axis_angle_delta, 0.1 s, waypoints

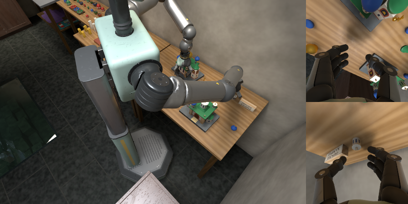R 735 -79 874, 49 -7 -87, 14 99 0, 54, tips 0 -36 145, 23 35 147, 0 35 147, -23 34 147. L 423 160 972, 0 0 -100, 79 -61 0, 43, tips 0 31 145, 23 -30 147, 0 -30 146, -23 -30 146. Base. Camera -33 -574 1865, 16 54 -82, 93 -36 -5

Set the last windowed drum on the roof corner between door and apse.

right position: -0.1 0.0 -0.5; rotation: -0.73 0.63 0.26 0.1; gripper: 4.7; thumb: 0.0 0.5 0.0; index: 0.0 -0.5 0.0; middle: 0.0 -0.5 0.0; ring: 0.0 -0.5 0.0
left position: 0.0 -0.1 0.0; gripper: 4.4; thumb: 0.0 0.0 0.0; index: 0.0 0.0 0.0; middle: 0.0 0.0 0.0; ring: 0.0 0.0 0.0
base: -0.1 0.0 0.0
